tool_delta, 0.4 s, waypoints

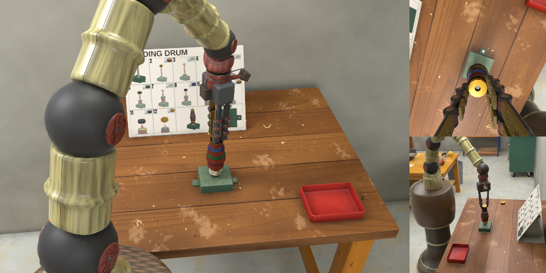R 40 773 954, 0 100 0, 48 0 -88, 31. Camera 1783, 1 64 77, 100 -1 0

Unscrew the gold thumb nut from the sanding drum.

R502500499500500456510
